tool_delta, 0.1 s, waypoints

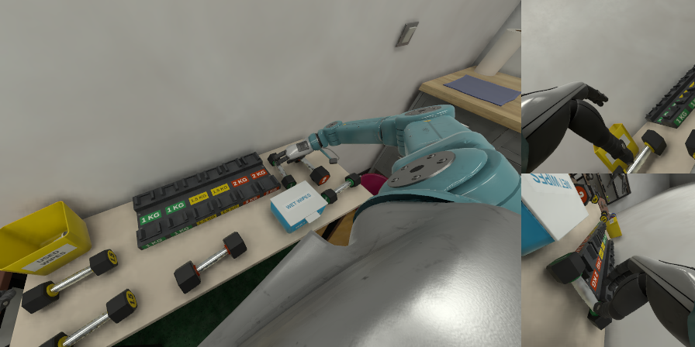R 95 553 546, -38 87 31, -89 -26 -37, 36, tips 15 21 124, 21 72 125, 4 72 125. L -446 436 17, -10 67 74, 9 74 -66, 96, tips 15 12 123, 21 -106 124, 4 -106 125. Base. Head -43 49. Camera 622, 0 75 66, 100 0 0

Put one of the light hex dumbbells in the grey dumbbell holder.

R515497533500500500490t500505500i500495500m500495500 L500500499500500500500 B500501500 E498500
